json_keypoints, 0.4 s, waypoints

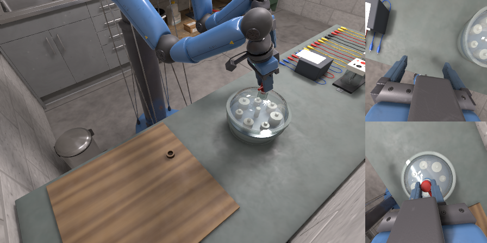R 639 -38 217, 17 32 -93, 88 -48 0, 27. L 509 209 184, 39 0 -92, 0 -100 0, 94. Base. Camera 850 -601 663, -49 44 -75, 71 70 -5
{"right": {"points": [618.9, -76.3, 328.8, 618.9, -26.9, 217.0, 659.9, -49.2, 216.9]}, "left": {"points": [461.8, 208.8, 294.2, 508.5, 151.9, 183.6, 508.5, 265.9, 183.7]}, "base": [0.0, 0.0, 0.000]}

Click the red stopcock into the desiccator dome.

{"right": {"points": [619.1, -75.9, 325.2, 624.1, -29.1, 213.3, 655.5, -46.2, 213.3]}, "left": {"points": [461.6, 209.2, 294.3, 508.3, 152.2, 183.8, 508.4, 266.2, 183.9]}, "base": [-0.2, -0.6, -0.001]}
